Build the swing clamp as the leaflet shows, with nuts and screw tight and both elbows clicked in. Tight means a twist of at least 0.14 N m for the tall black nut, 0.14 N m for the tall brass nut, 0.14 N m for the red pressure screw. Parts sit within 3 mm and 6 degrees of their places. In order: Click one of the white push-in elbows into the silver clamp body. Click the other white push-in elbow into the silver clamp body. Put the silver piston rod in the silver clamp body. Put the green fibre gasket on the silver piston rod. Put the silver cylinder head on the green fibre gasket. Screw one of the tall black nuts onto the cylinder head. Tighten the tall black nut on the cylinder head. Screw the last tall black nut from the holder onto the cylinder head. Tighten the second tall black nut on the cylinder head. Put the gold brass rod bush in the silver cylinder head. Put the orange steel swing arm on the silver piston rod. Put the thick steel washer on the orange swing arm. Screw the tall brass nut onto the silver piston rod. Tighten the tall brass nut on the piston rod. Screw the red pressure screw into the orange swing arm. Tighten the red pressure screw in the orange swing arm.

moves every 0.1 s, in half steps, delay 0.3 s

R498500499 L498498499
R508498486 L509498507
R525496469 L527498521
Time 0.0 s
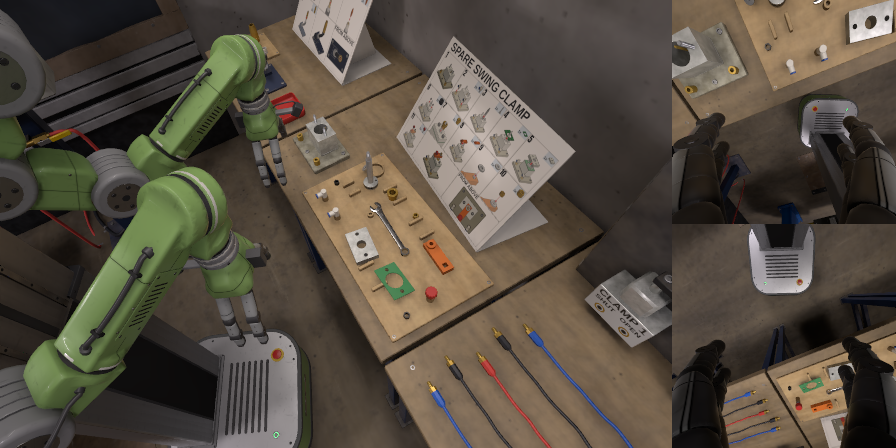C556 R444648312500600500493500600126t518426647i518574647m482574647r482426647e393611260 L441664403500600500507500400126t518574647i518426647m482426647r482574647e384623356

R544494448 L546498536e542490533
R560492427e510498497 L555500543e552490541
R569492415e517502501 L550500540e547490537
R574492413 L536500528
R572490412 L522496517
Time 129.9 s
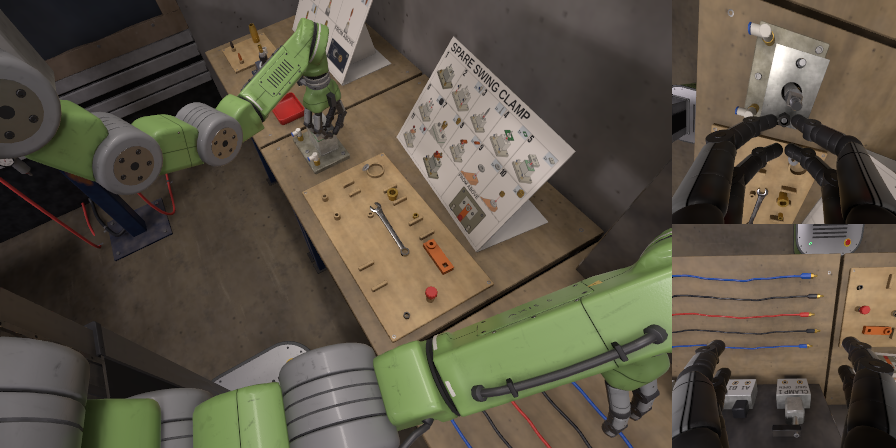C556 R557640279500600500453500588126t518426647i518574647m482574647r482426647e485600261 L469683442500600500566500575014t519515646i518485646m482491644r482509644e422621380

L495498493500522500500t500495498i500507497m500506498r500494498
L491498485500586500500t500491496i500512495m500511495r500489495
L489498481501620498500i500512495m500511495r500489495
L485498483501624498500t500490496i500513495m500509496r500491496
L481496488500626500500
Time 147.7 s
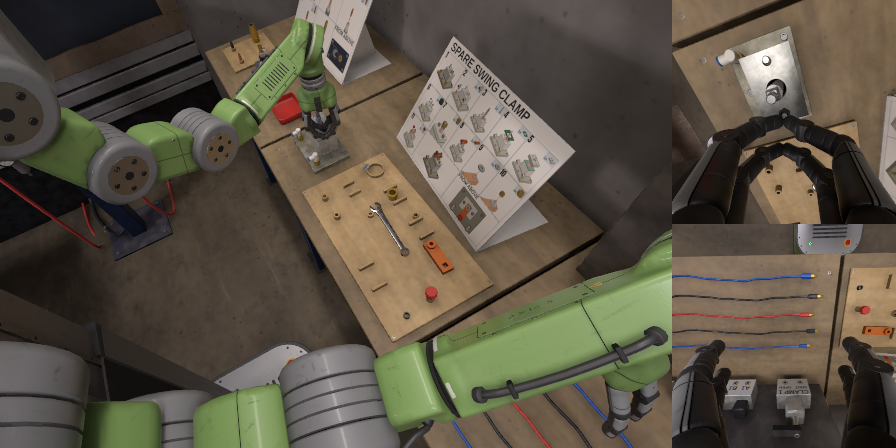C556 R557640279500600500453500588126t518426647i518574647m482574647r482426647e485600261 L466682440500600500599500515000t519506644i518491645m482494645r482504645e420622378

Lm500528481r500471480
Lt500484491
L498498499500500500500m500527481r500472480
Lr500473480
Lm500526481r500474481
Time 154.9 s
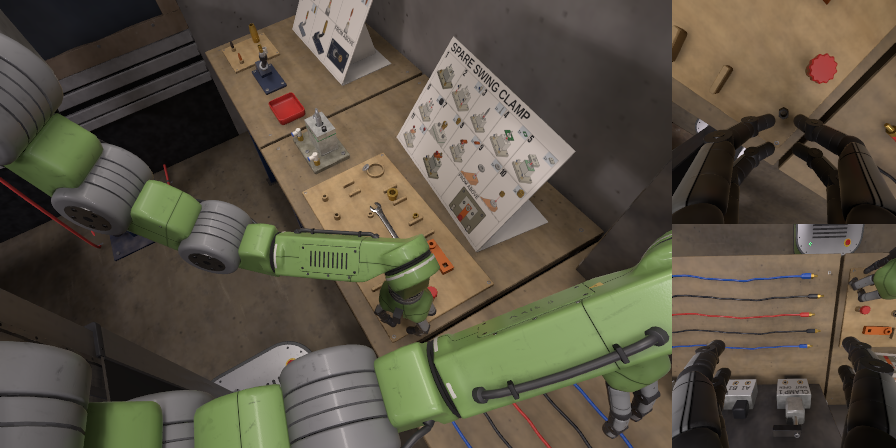C556 R557640279500600500453500588126t518426647i518574647m482574647r482426647e485600261 L507699316500600500592501460019t519518647i518482647m482482646r482518646e432630329

L497510500
hold
hold
Lt500501500
Lt500495500i500504500m500504500r500496500
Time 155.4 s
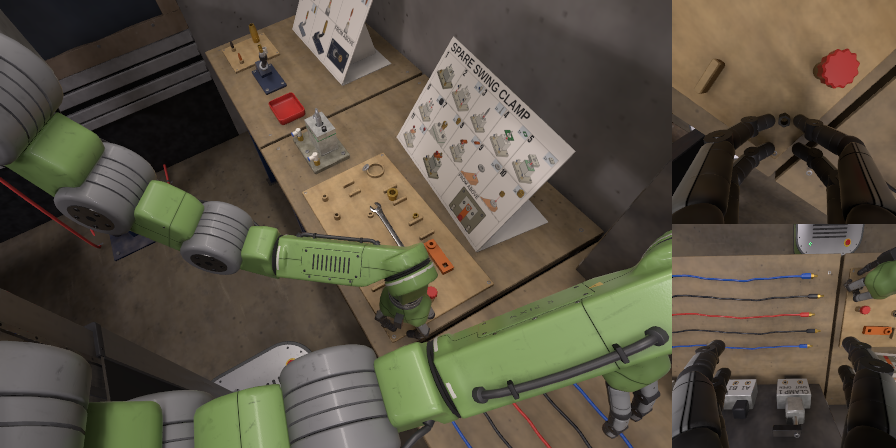C556 R557640279500600500453500588126t518426647i518574647m482574647r482426647e485600261 L507704316500600500593500463019t519517646i518482646m482482646r482518646e432631329

hold
Li500504500m500504500r500496500
Lt500499500i500501500m500501500r500498500
Lt500497498i500505498m500505498r500494497
Li500506498r500493497
hold
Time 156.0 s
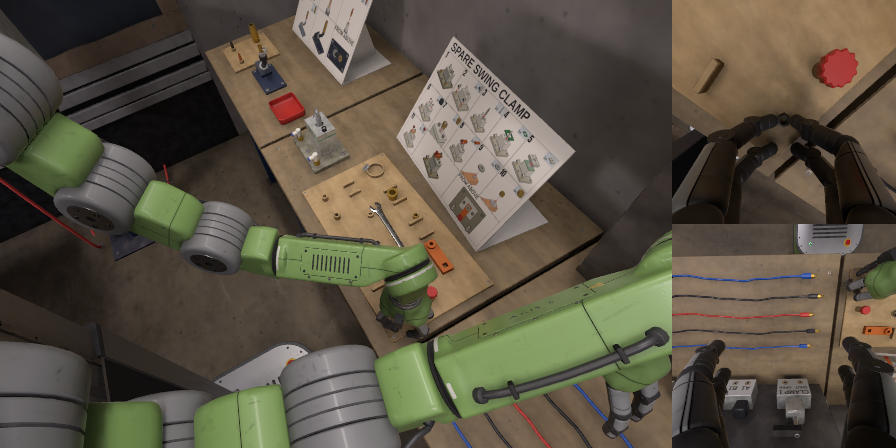C556 R557640279500600500453500588126t518426647i518574647m482574647r482426647e485600261 L508704316500600500593500463012t519513647i518485646m482486646r482516647e432631329

hold
L492476507500498500500t500497499i500504499r500494498
L490450515500488500500
L481438544500462500500m500501500r500496499
L469446575500432500500i500505498
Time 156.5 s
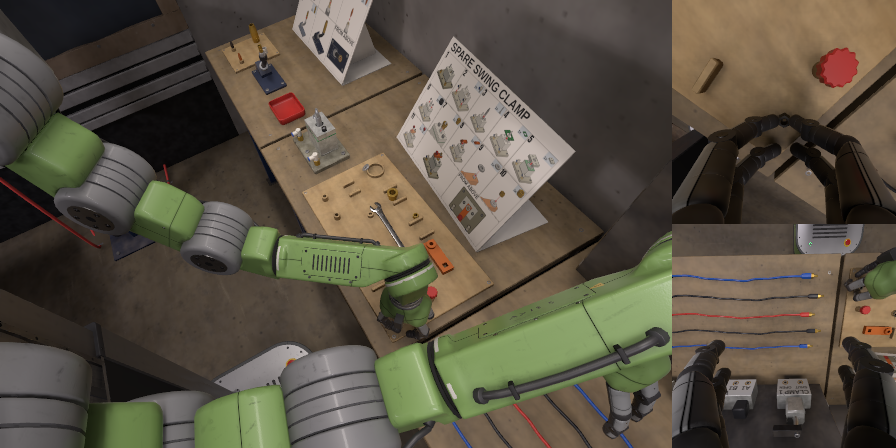C556 R557640279500600500453500588126t518426647i518574647m482574647r482426647e485600261 L507704316500600500593500463010t519513646i518487646m482490644r482515646e432631329

L461460599500410500500
L459470608500402503500
L456474611500400503500
L456476611500398503500
L456476611502398501500
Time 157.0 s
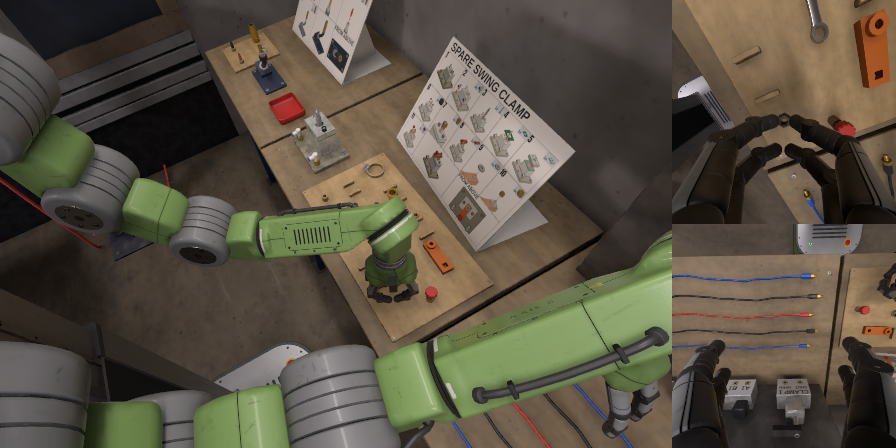C556 R557640279500600500453500588126t518426647i518574647m482574647r482426647e485600261 L501692332501600500599499512010t519513646i518487646m482491644r482509644e424633335

L458476609502398501500
L458474609502398501500
L456474611500398503500
L456476611500398503500
L456476611502396501500
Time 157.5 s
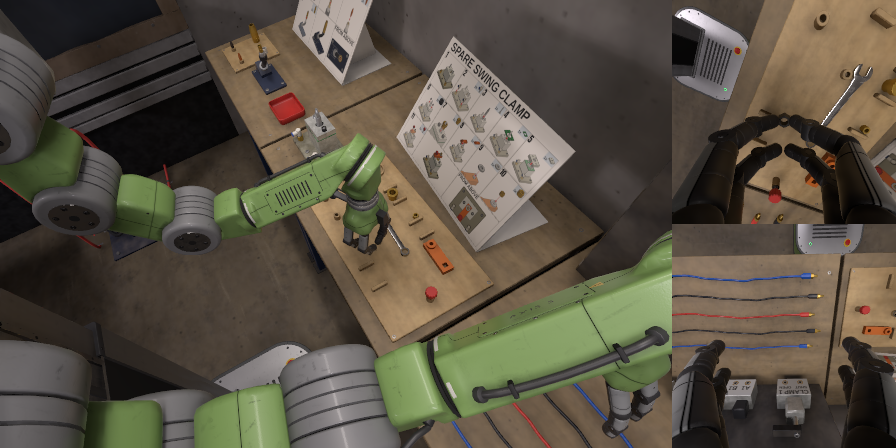C556 R557640279500600500453500588126t518426647i518574647m482574647r482426647e485600261 L491686359501600500553500585010t519513646i518487646m482491644r482508644e416635342

L456476611502398501500
L455474609500398500500
L456474611500398500500
L458476609502398501500
L458476609502400501500
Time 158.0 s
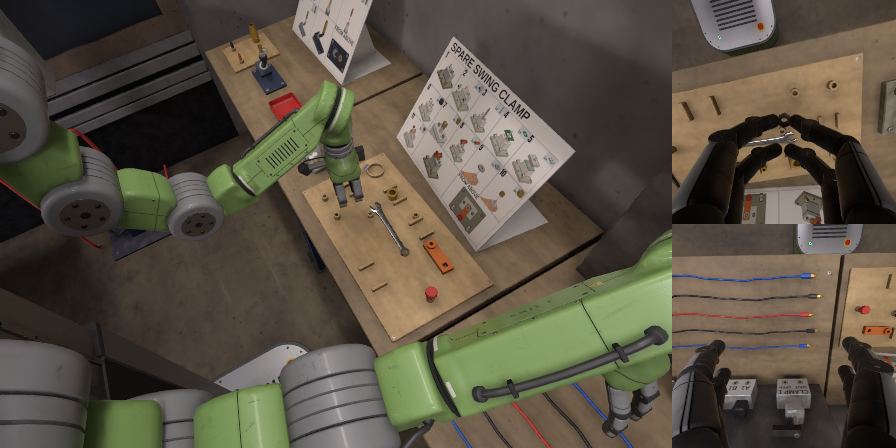C556 R557640279500600500453500588126t518426647i518574647m482574647r482426647e485600261 L480680387500600499466501594010t519513646i518487646m482491644r482508644e414635350

L456476608502400501500
L456474608502400501500
L457474606502400501500
L457474606500400500500
L457474606500400500500
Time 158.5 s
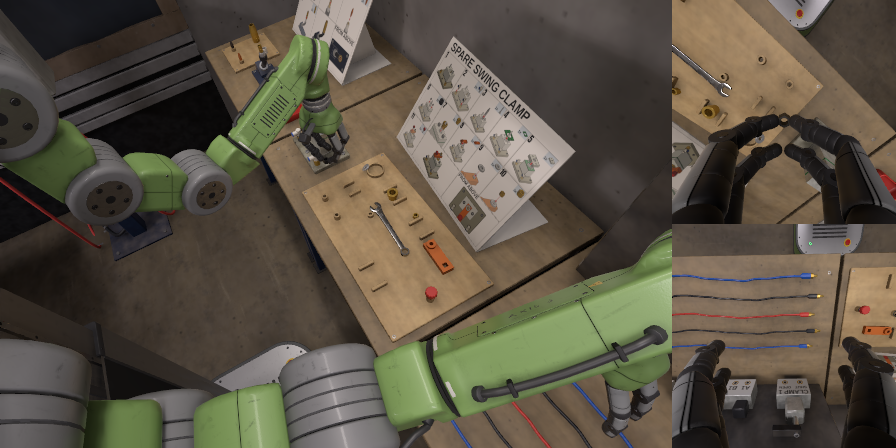C556 R557640279500600500453500588126t518426647i518574647m482574647r482426647e485600261 L469674416501600500405501532010t519513646i518487646m482491644r482508644e416633362

L457474606502400501500
L457476606502400501500
L459480605503402500500
L462490597503408500500
L471522569503432500500
